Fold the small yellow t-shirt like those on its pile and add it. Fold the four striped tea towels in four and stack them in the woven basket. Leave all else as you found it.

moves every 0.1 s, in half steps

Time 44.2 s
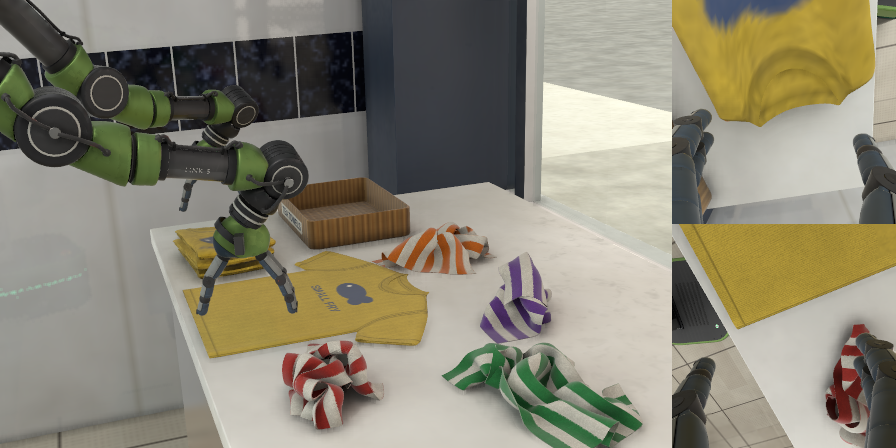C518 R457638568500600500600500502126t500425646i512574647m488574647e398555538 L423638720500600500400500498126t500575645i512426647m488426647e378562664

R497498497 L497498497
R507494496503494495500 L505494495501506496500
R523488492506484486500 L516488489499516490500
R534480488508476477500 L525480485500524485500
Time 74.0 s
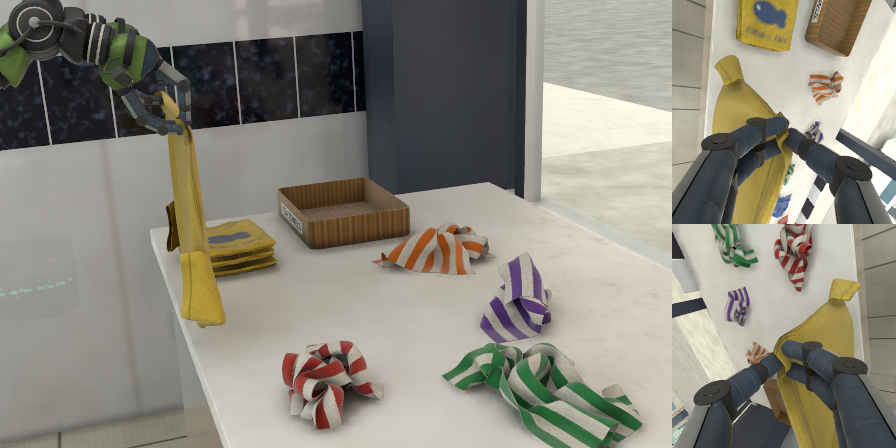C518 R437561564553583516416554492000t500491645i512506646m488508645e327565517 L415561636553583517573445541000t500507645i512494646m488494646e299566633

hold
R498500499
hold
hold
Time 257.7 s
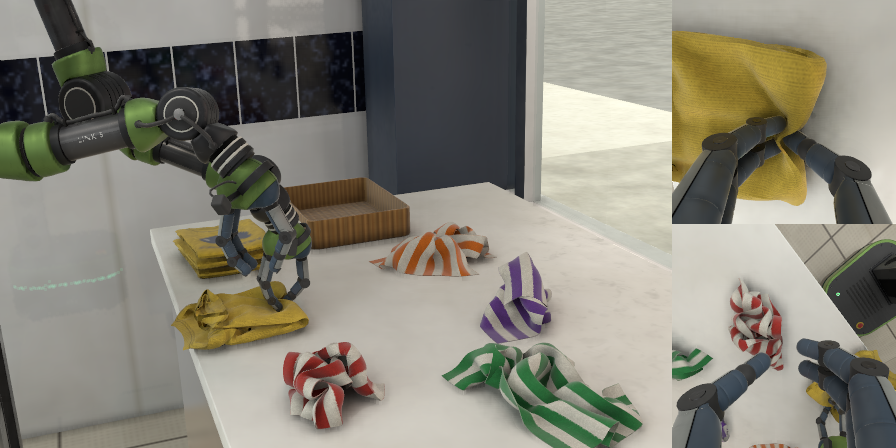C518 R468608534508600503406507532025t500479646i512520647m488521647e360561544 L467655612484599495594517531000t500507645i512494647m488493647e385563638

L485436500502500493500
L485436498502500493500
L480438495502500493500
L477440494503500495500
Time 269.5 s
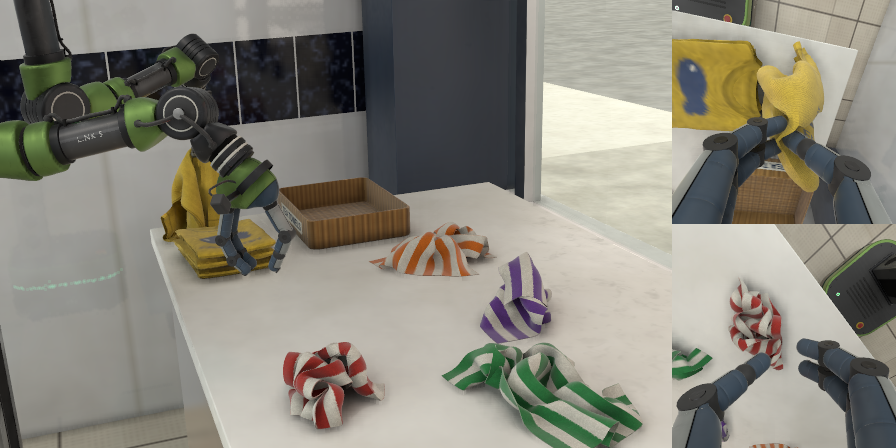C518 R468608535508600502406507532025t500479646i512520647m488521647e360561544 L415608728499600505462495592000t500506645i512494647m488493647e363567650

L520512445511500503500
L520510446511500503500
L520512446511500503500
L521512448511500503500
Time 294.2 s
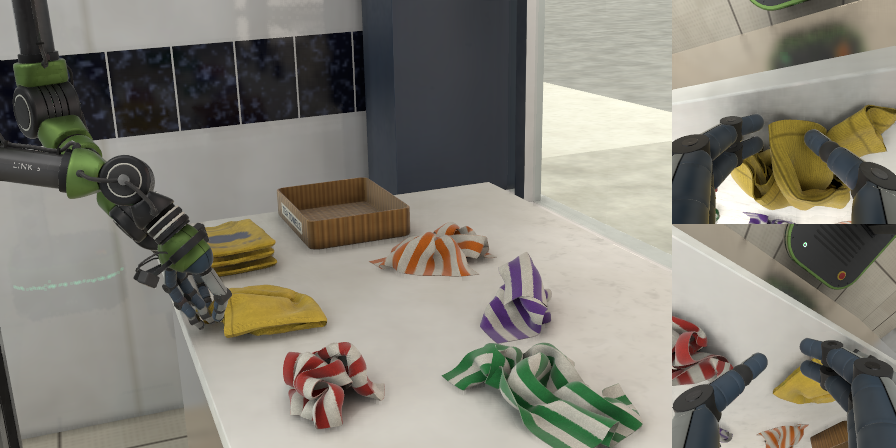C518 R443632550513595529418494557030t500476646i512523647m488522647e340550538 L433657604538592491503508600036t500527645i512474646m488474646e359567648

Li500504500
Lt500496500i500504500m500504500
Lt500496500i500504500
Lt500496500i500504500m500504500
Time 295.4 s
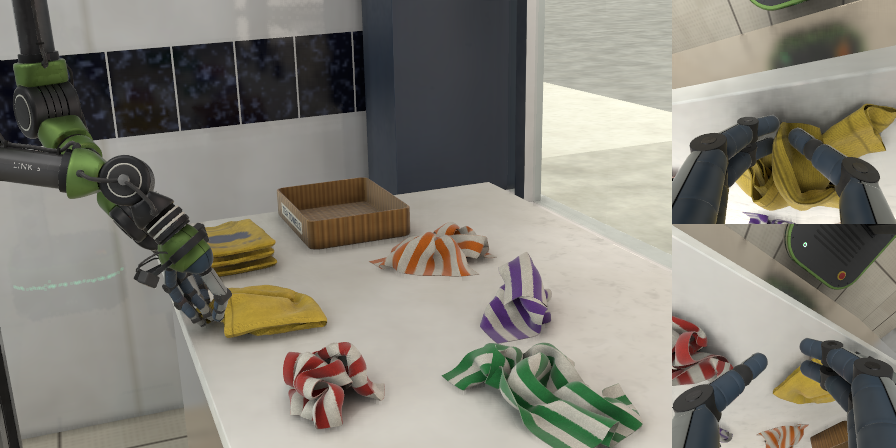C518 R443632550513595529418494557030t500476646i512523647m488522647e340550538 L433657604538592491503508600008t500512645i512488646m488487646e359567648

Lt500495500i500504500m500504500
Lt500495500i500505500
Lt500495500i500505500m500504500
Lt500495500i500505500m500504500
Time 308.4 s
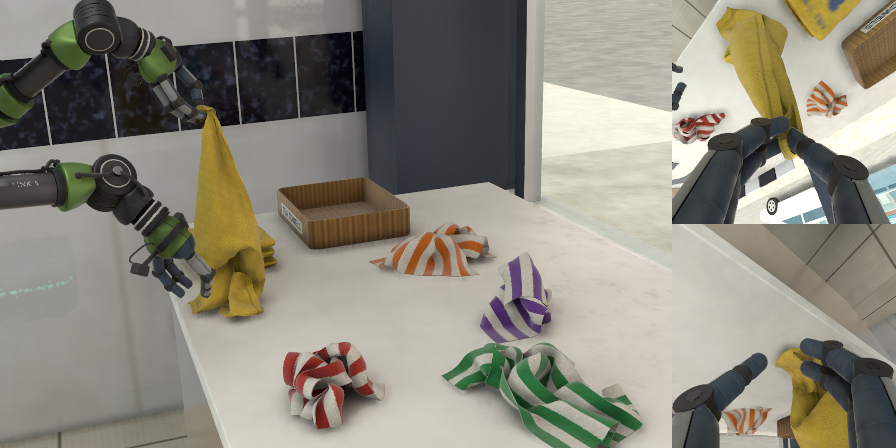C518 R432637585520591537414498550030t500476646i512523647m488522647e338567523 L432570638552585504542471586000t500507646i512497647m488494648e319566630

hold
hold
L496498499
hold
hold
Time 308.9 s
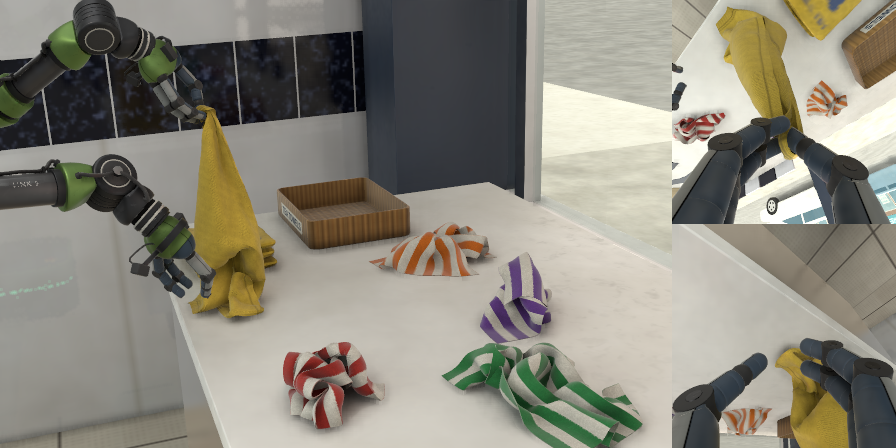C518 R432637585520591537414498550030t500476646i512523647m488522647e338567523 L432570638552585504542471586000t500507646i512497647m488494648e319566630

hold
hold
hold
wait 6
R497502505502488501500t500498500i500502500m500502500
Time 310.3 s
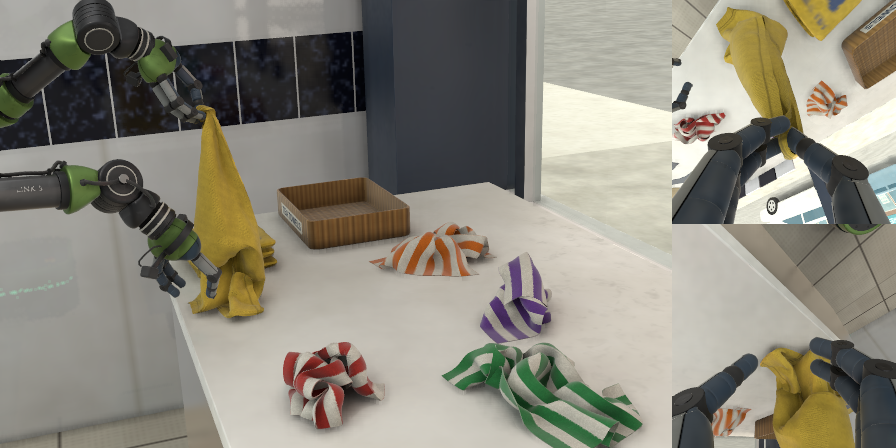C518 R432638587510590543406494535049t500466646i512532647m488533647e339567523 L432570638552585504542471586000t500507646i512497647m488494648e319566630

R499506517510462506500
R498508521510462506500
R496510524512460505500
R496512524511460503500
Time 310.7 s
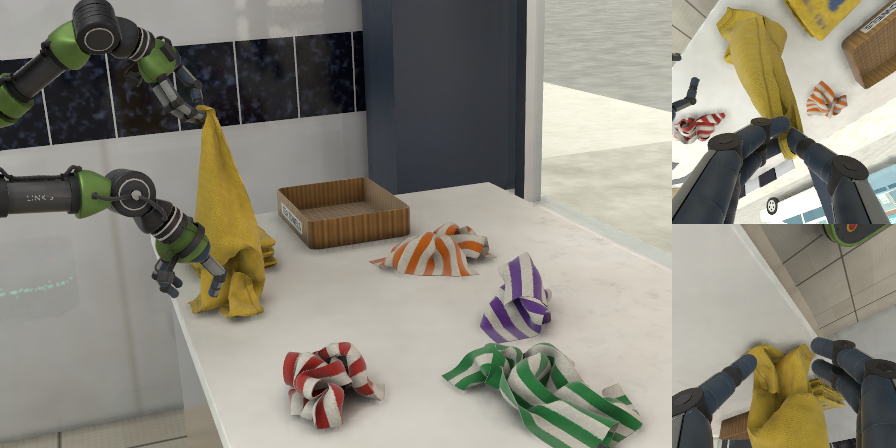C518 R431639591498587549402490514050t500466646i512533647m488533647e341567525 L432570638552585504542471586000t500507646i512497647m488494648e319566630

R496512524511462503500
R499508517509474502500
hold
hold
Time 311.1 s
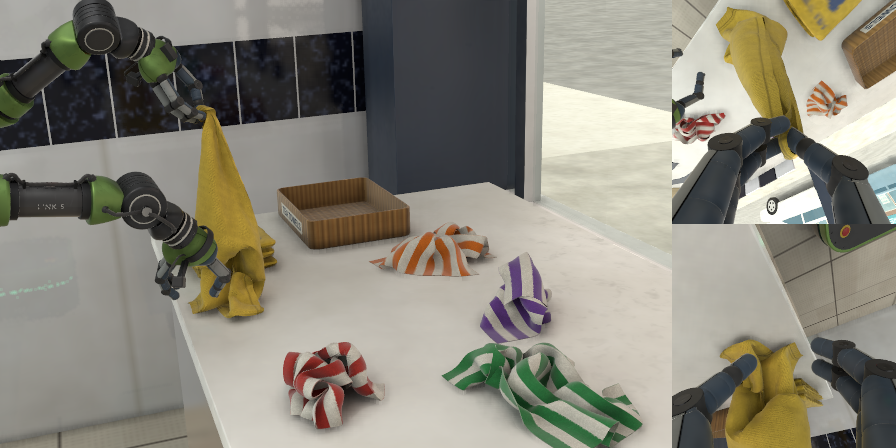C518 R431641594490585552401488500050t500466646i512533647m488533647e345567527 L432570638552585504542471586000t500507646i512497647m488494648e319566630

hold
hold
hold
R485496504496512499500
R472494510493524498500
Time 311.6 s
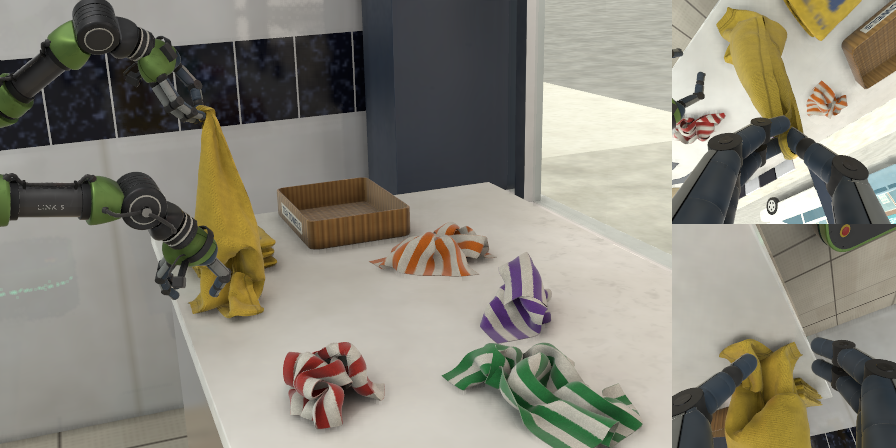C518 R431641594490585552401488500050t500466646i512533647m488533647e345567527 L432570638552585504542471586000t500507646i512497647m488494648e319566630

R461492515491534496500
R459490516489538497500
R459488518488540495500
R459488518488542495500
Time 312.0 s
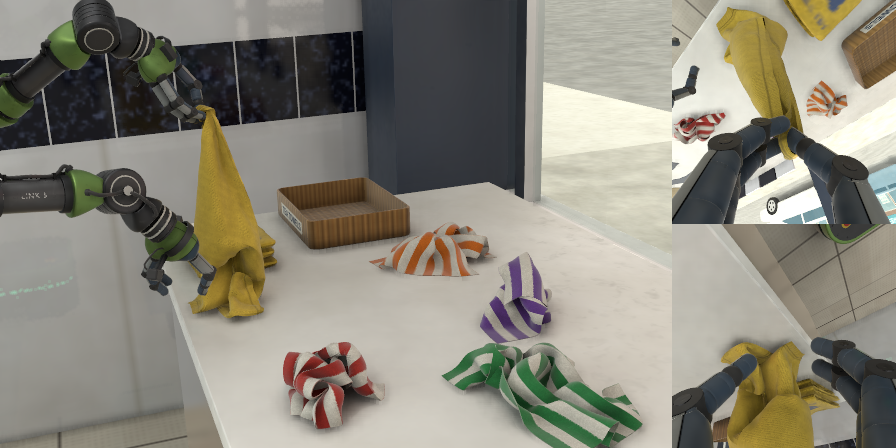C518 R425640596501588547402490520050t500466646i512533647m488533647e340567524 L432570638552585504542471586000t500507646i512497647m488494648e319566630

R459490518488542495500
R462490519490542494500
R463492523494542493500
R464492529497542490500
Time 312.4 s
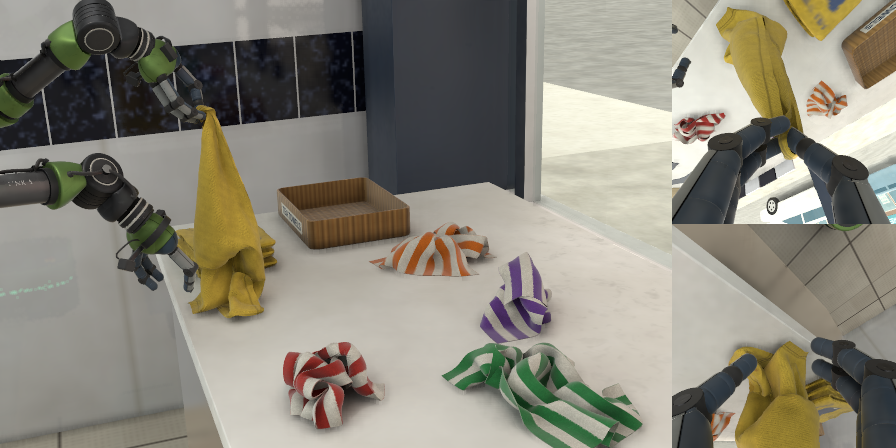C518 R419639599513590541409494541050t500466646i512533647m488533647e339567522 L432570638552585504542471586000t500507646i512497647m488494648e319566630

R464492535501542487500
R465494537503542487500
R465494539502540485500
R467494538502540485500
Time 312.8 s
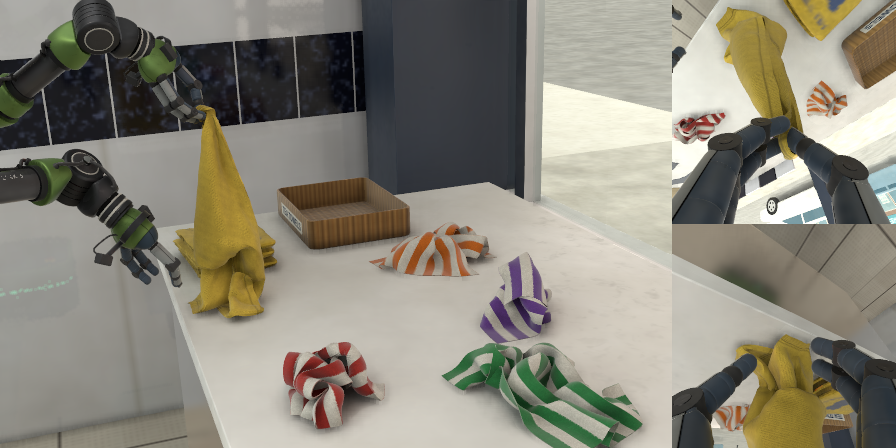C518 R414638604528589536421500561050t500466646i512533647m488533647e341567523 L432570638552585504542471586000t500507646i512497647m488494648e319566630

R468494540502540485500
R467496536503538487500
R475496528504528491500
hold
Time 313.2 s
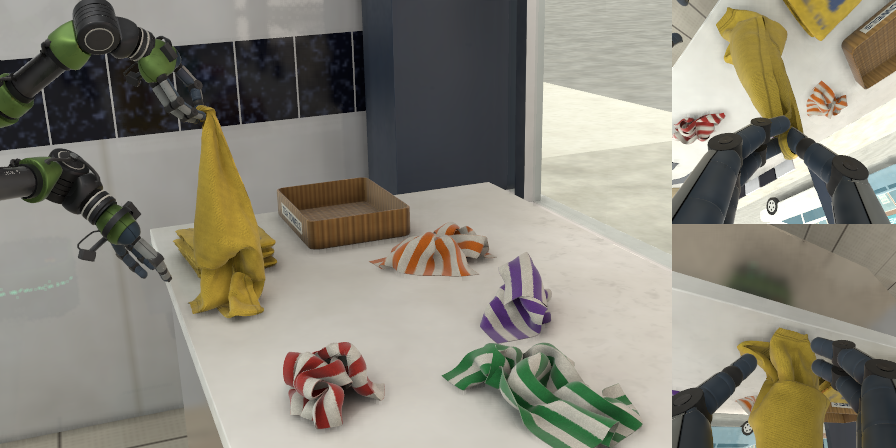C518 R410637610541586530435505576050t500466646i512533647m488533647e344567529 L432570638552585504542471586000t500507646i512497647m488494648e319566630

R493498506
R498498501500502500500
hold
hold
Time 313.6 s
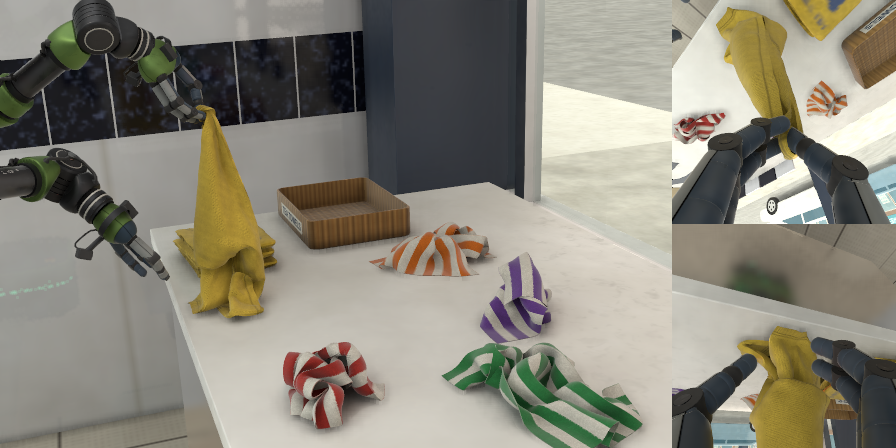C518 R409637611543585530437505577050t500466646i512533647m488533647e344567530 L432570638552585504542471586000t500507646i512497647m488494648e319566630

L500496494493490498500
L501492489489478497500
L504490484484468494500
L504488484481464493500
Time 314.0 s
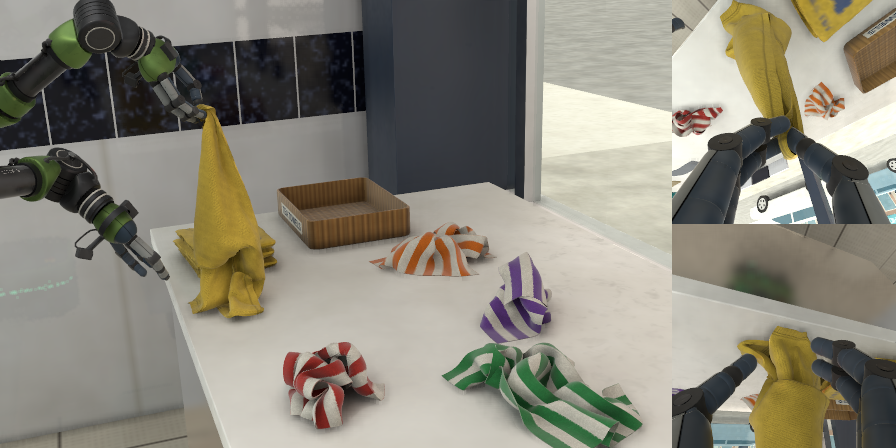C518 R409637611543585529437505577050t500466646i512533647m488533647e344567530 L432570637553585504535474590000t500507646i512497647m488494648e321566630

R498500499 L504486484481462493500
L503486482481462493500
L503488482481462493500
L503488482481462493500
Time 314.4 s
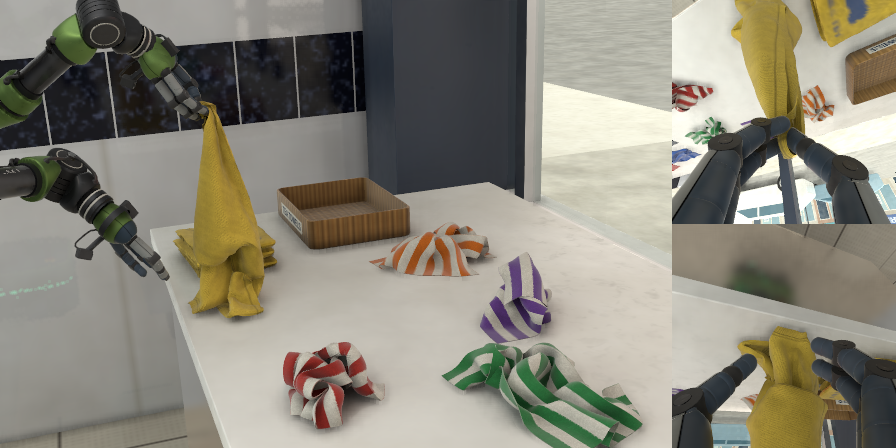C518 R409637611543585529437505577050t500466646i512533647m488533647e344567530 L433568634555583506515483597000t500506646i512497647m488494648e326566628

L503488482479462493500
L505488482479462493500
L505490480479462491500
L504490478481464491500
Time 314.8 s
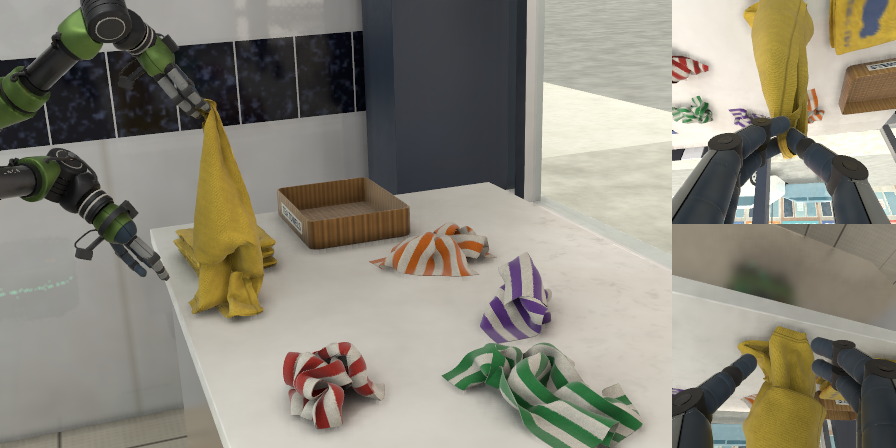C518 R409637611543585529437505577050t500466646i512533647m488533647e344567530 L434566632557582509494494600000t500506646i512497647m488494648e331564626

L502490479481464491500
L503490481479464491500
L503490481479464491500
L503492481481466491500
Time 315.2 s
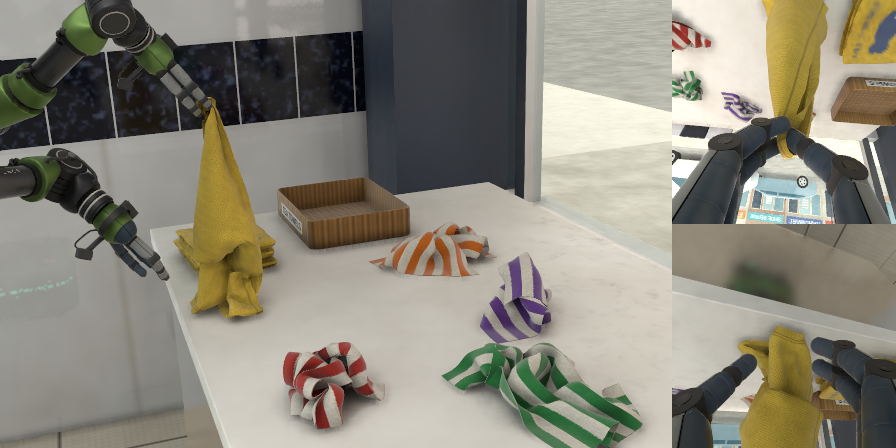C518 R409637611543585529437505577050t500466646i512533647m488533647e344567530 L435565629559580511475505597000t500506646i512497647m488494648e335563625

L502492485486474494500
hold
hold
L498498499
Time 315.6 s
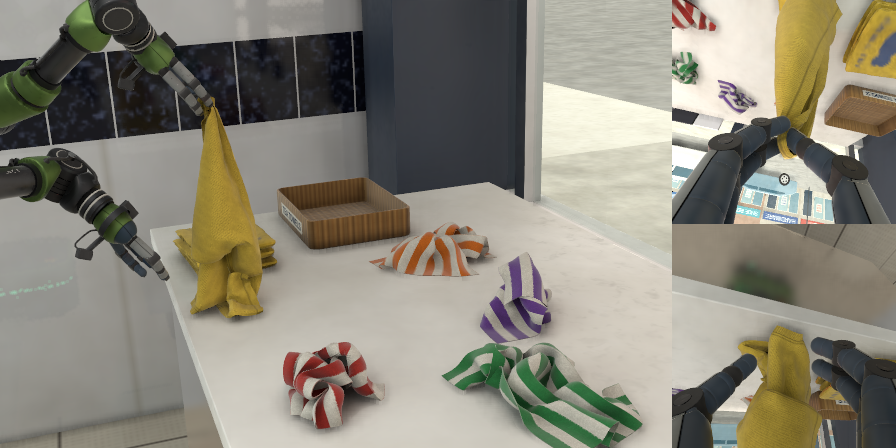C518 R409637611543585529437505577050t500466646i512533647m488533647e344567530 L436564627560579513464512593000t500506646i512497647m488494648e337562623

hold
hold
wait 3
R500496508508510500500
R501492516517520501500
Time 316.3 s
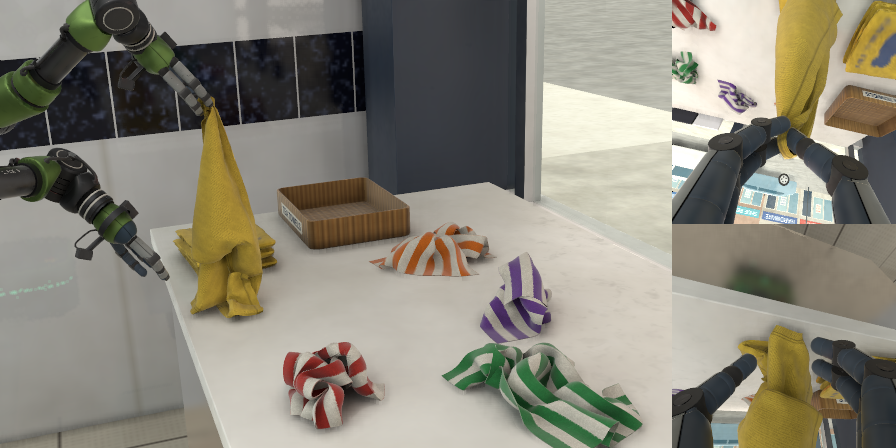C518 R410637611544585530439504579050t500466646i512533647m488533647e344567531 L436565627560579513464512593000t500506646i512497647m488494648e337562623

R501488525525528501500
R500486529528532503500
R500488529530534502500
R500488529528534504500
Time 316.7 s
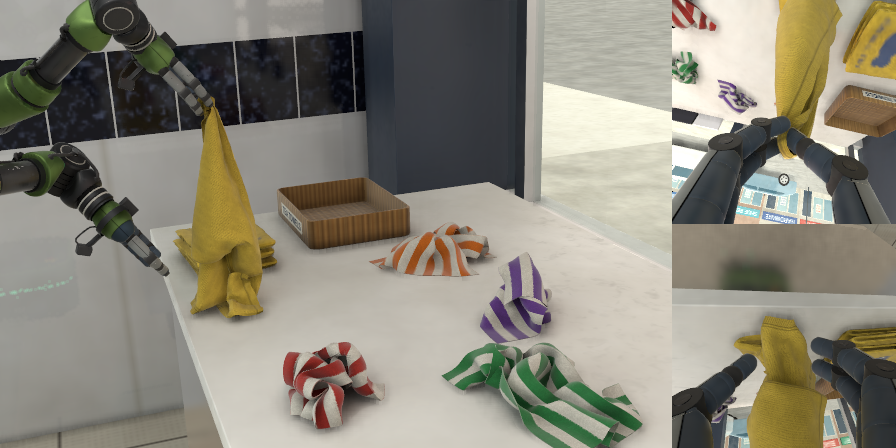C518 R410635616548581535453491588050t500466646i512533647m488533647e345567533 L436565627560579513464512593000t500506646i512497647m488494648e337562623

R502488529530532504500
R502488529528532504500
R501490527528532504500 L498498499499500498500
R503490524528532504500
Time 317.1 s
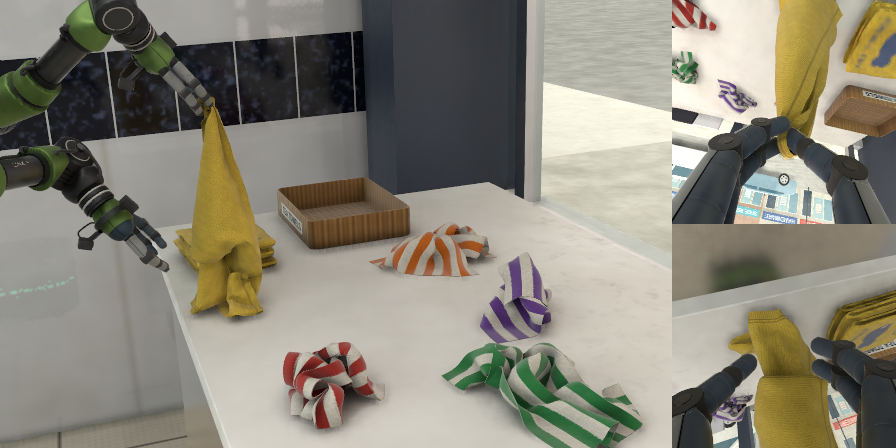C518 R411633620553576538469476592050t500466646i512533647m488533647e346566536 L436564627560579513464512593000t500506646i512497647m488494648e337562623

R503490524531532506500
R502490522531532506500
R502490522531532508500
R504492520531530508500
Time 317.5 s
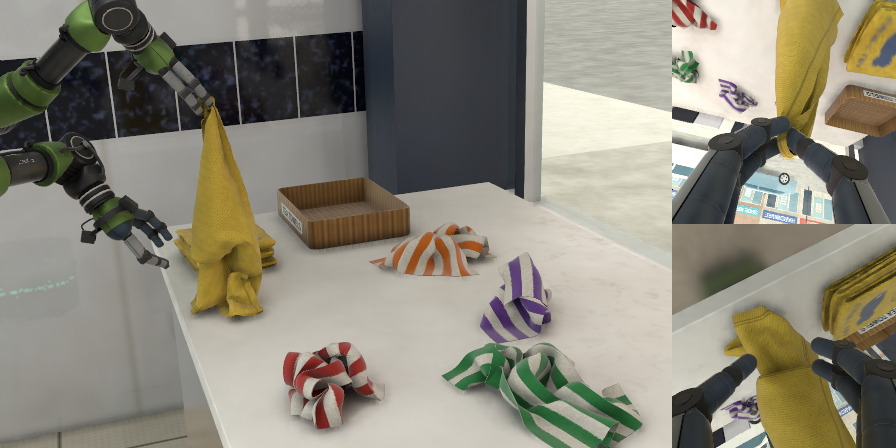C518 R411632624557571540486460591050t500466646i512533647m488533647e347566538 L436564627560579513464513593000t500506646i512497647m488494648e337562624

R504492522531530508500
R504492520529530506500
R501492516520522505500
hold
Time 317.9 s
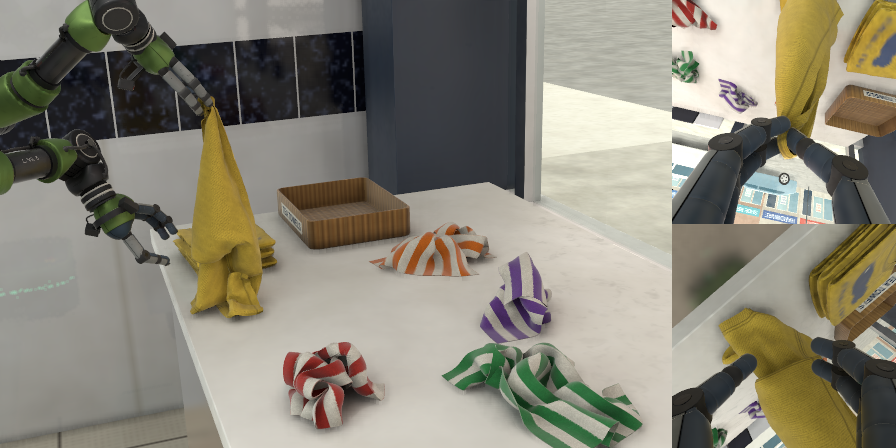C518 R412631627561567542500447585050t500466646i512533647m488533647e348566540 L436564627560579513464513593000t500506646i512497647m488494648e337562624

hold
hold
hold
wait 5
L498498501497490488500
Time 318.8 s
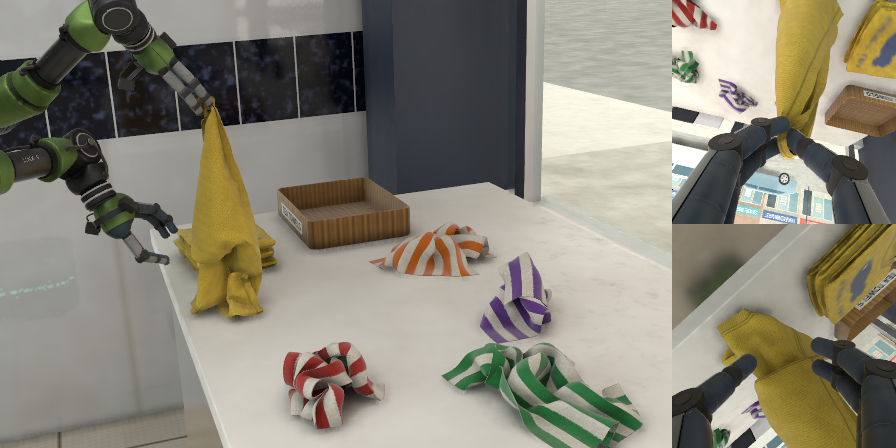C518 R412631627561567542501446584050t500466646i512533647m488533647e348566540 L436564627560579513464513592000t500506646i512497647m488494648e337562624

L500498500493480475500
L500496500490472465500
L500496500489470460500
R498498499 L500496500483470461500
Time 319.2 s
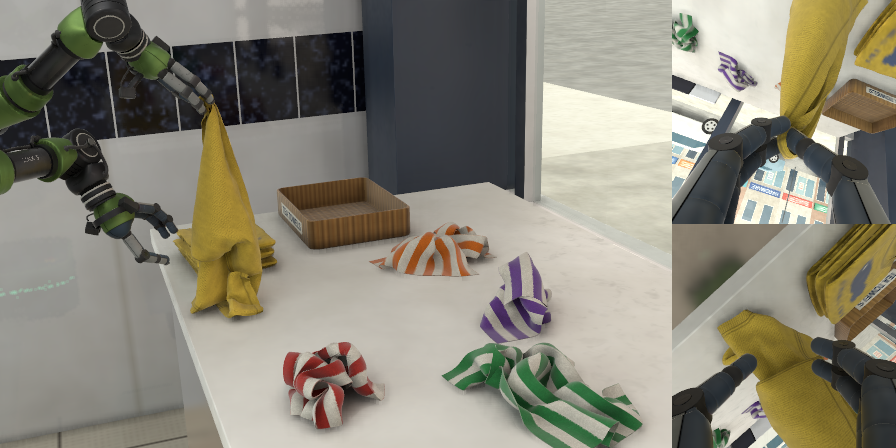C518 R412631627561567542501446584050t500466646i512533647m488533647e348566540 L437564627571568518455525586000t500506646i512497647m488494648e333564624

L502498501478470465500
L502498501472470466500
L502498501468470468500
L500498500468470468500
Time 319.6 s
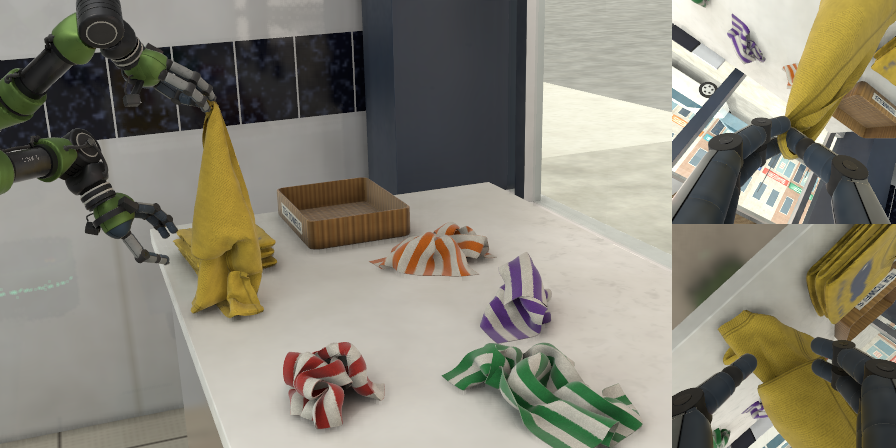C518 R412630627561567542501446584050t500466646i512533647m488533647e348566540 L438564628580557521449545573000t500506646i512497647m488494648e330564625

L500500500467472470500
L500498500467472470500
L500498500465474472500
L500496500462474475500
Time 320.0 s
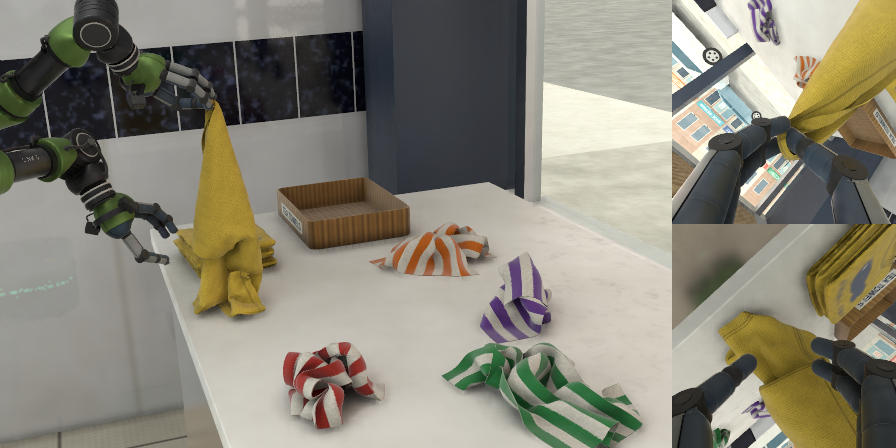C518 R412630627561567542501446584050t500466646i512533647m488533647e348566540 L438563628585548524448565555000t500506646i512497647m488494648e327565626

L502494501460474476500
L504492501459476478500
L504494501457476479500
L502494501457476479500
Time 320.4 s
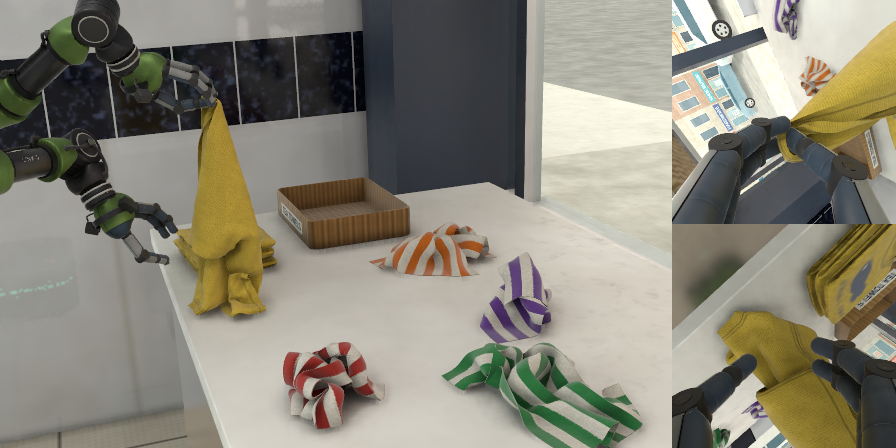C518 R412630627561567542501446584050t500466646i512533647m488533647e348566540 L439562628587543525450581531000t500506646i512497647m488494648e326565627

L502494501457476479500
L502492499457476479500
L502492499457476479500
L502494499457476481500
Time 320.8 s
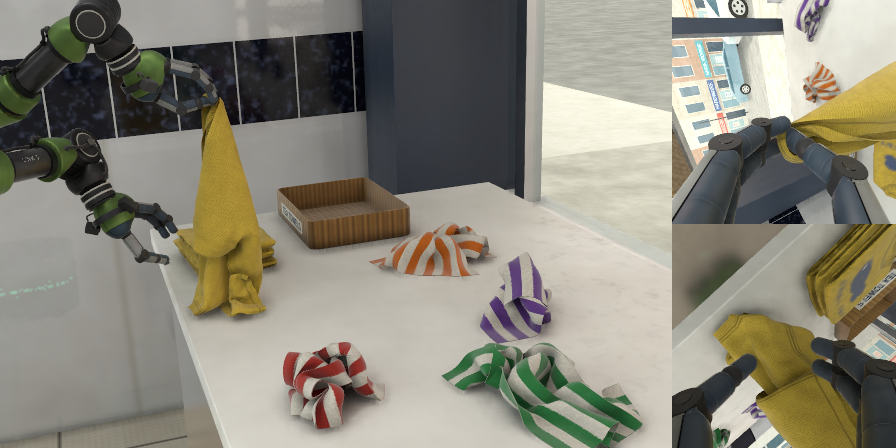C518 R412630627561567542501446584050t500466646i512533647m488533647e348566540 L440561628588540527458591505000t500506646i512497647m488494648e325566628

L504494499457476481500
L502496501456476483500
L502496499456474485500
L502496499457472487500
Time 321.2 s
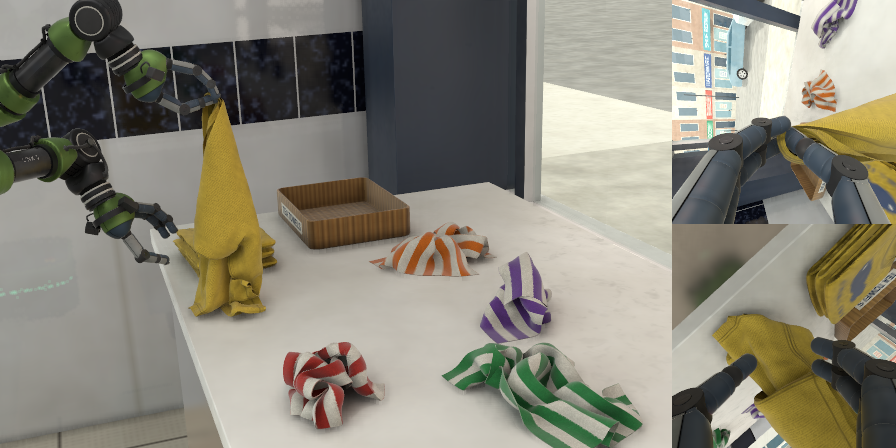C518 R412630627561567542501446584050t500466646i512533647m488533647e348566540 L441561629587538530467592478000t500506646i512497647m488494648e324566629

L502496499457472487500
L502498499455472488500
L502498499455472488500t500475485
L501498498456472490500
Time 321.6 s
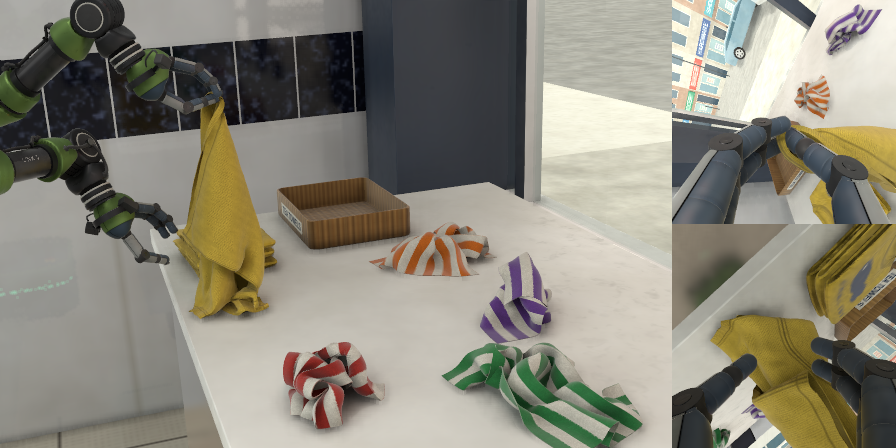C518 R412630627561567542501446584050t500466646i512533647m488533647e348566540 L441561629585541534478585453000t500506646i512498647m488494648e323566629

L501498498460474491500
L501498498471480492500
hold
hold
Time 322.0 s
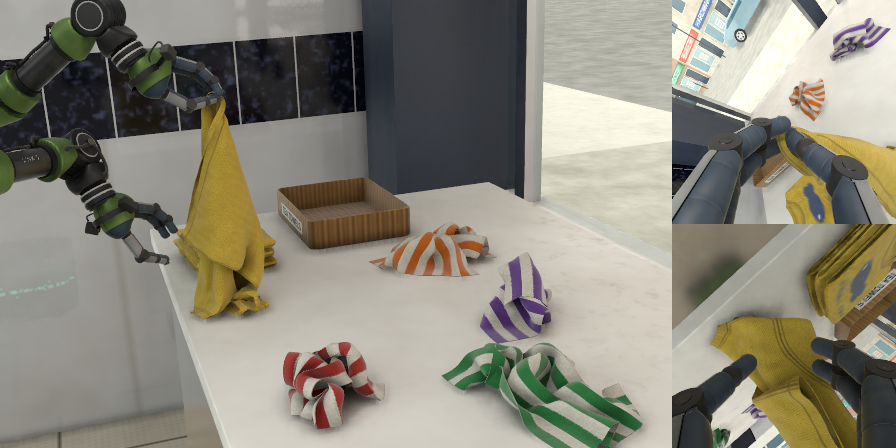C518 R412630627561567542501446584050t500466646i512533647m488533647e348566540 L442561629583543536487578438000t500506646i512498647m488494648e323566630

hold
L498498499498500501500
hold
hold
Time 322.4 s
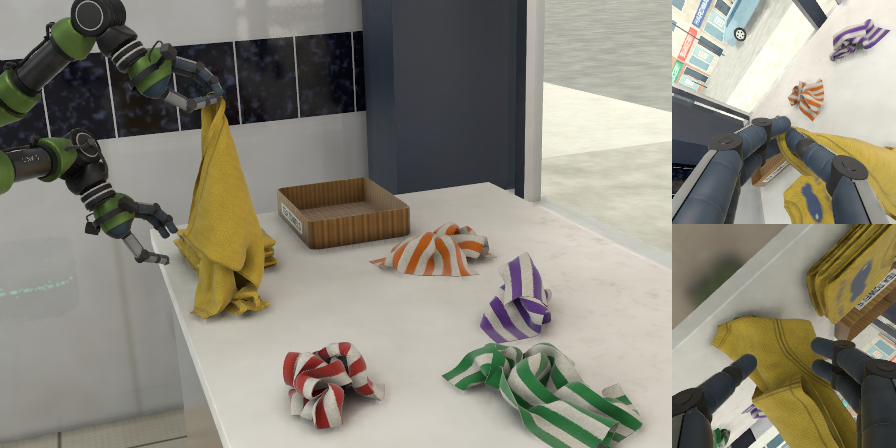C518 R412630627561567542501446584050t500466646i512533647m488533647e348566540 L442561629583543536487577437000t500506646i512498647m488494648e323566630

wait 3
L498500499
hold
R499494498495498497500t500503499i500498499m500498499
R501482498486494494500t500507499i500495500m500495499
R504472499476492488500t500502500i500498500m500498500 L498498499
R504464501469490486500t500506499i500496499m500495499
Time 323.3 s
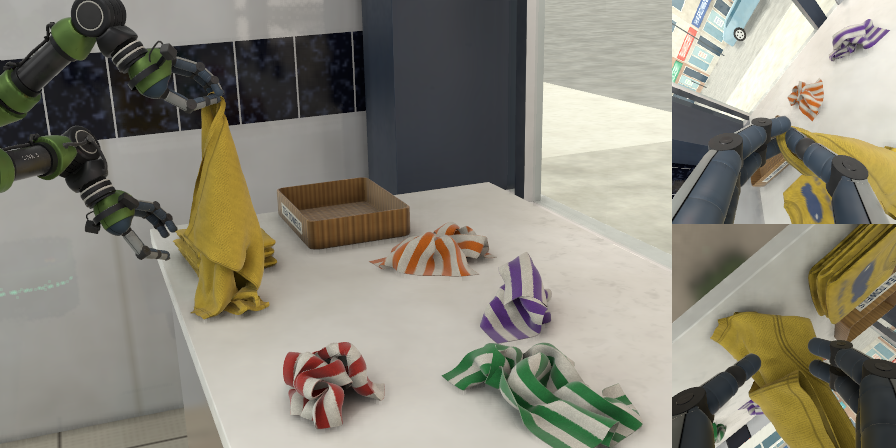C518 R412629627562568539498451587043t500470645i512530646m488530646e348566541 L442561629583543536487577437000t500506646i512498647m488494648e323566630

R506462500467490485500t500498500i500501500m500500501
R506462500466488483500
R504468499471490485500m500502501
R502478499481494491500m500501500
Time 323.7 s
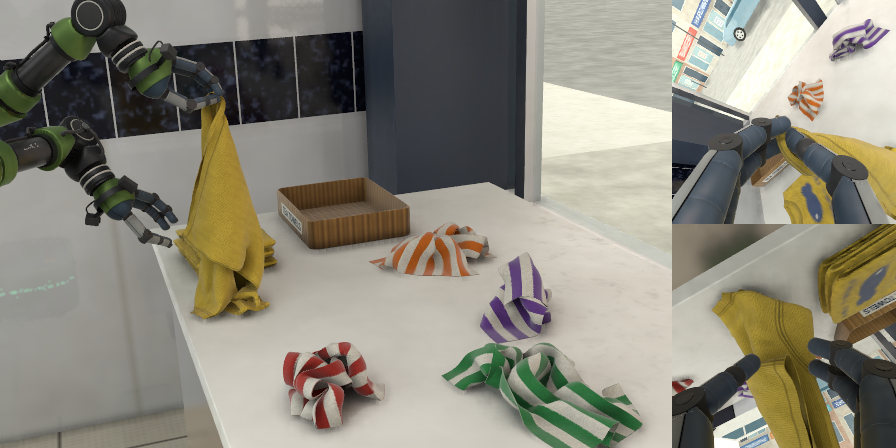C518 R414623627566569531489468594044t500469645i512530646m488530647e349565545 L442561629583543536487577437000t500506646i512498647m488494648e323566630

hold
hold
hold
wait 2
R500500500m500498499
